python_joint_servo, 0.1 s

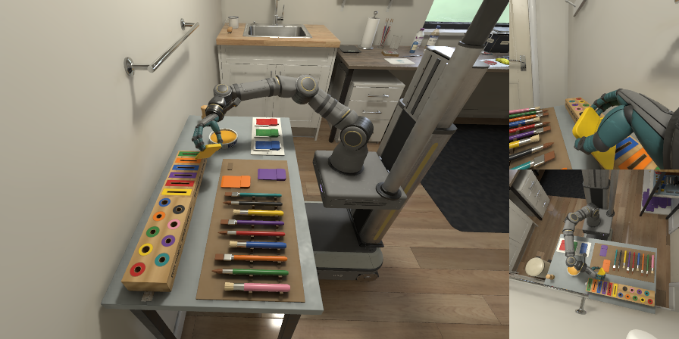R joints 32 58 65 60 19 58 -34, 589 187 139, -29 71 -64, 74 59 32, 51, tips 12 7 105, 20 71 105, 5 71 105. Torso joints 328. Base. Camera 444 789 577, 1 -75 -66, -100 -2 1
arm.servo_j([0.562, 1.016, 1.138, 1.054, 0.334, 1.007, -0.598])
arm.gripper.move(0.051)
arm.move_thumb(0.012, 0.007, 0.105)
arm.move_index(0.020, 0.071, 0.105)
arm.move_middle(0.005, 0.071, 0.105)
torso.move(0.328)
base.move(0.000, 0.000, 0.000)

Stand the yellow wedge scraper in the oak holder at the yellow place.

arm.servo_j([0.526, 1.053, 1.131, 1.033, 0.396, 0.905, -0.495])
arm.gripper.move(0.036)
arm.move_thumb(0.013, 0.024, 0.103)
arm.move_index(0.020, 0.063, 0.105)
arm.move_middle(0.005, 0.061, 0.104)
